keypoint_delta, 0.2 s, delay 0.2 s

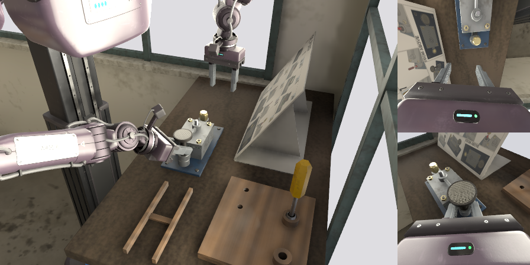R -42 576 706, 67 55 50, 60 0 -80, 28. L 74 484 899, 0 100 0, -87 0 49, 60. Base. Camera 1463, 0 60 80, 100 0 0

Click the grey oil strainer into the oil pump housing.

R459474470489502511510501484 L500500500500500500500500500 B500500500
